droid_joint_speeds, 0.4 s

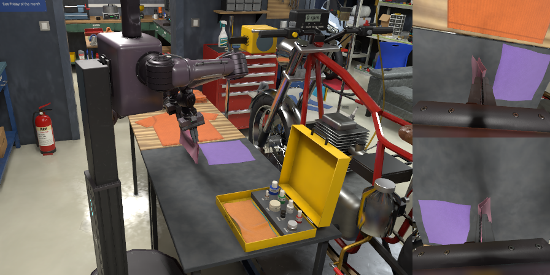R joints 91 2 -116 112 -72 -20 117, 336 14 169, 22 -3 -98, -97 14 -22, 3. L joints -24 -7 5 131 -11 -95 -94, 362 219 169, 21 -3 -98, 97 -14 22, 2. Torso joints 888. Base. Camera -396 -1343 897, 46 78 -42, 87 -49 2

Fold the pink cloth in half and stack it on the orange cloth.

[0.01, 0.01, 0.01, 0.01, 0.00, 0.01, 0.00, 1.00, 0.01, 0.00, 0.00, 0.00, 0.02, -0.01, -0.01, 0.99, -0.001, 0.000, 0.000, 0.000]
